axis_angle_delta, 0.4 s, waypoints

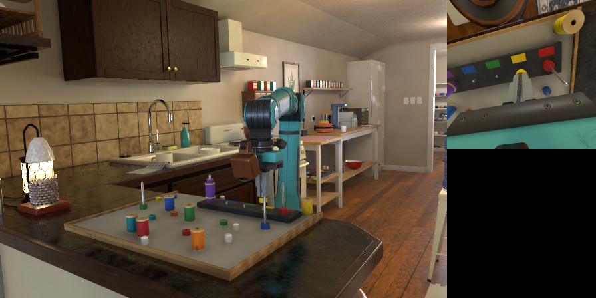R 386 316 82, 0 0 -100, -39 92 0, 6. Camera 1010 1173 337, -50 -86 -12, -86 51 -4

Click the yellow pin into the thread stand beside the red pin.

position: 0.0 0.0 -2.5; rotation: -0.71 0.70 -0.05 0.1; gripper: 0.0
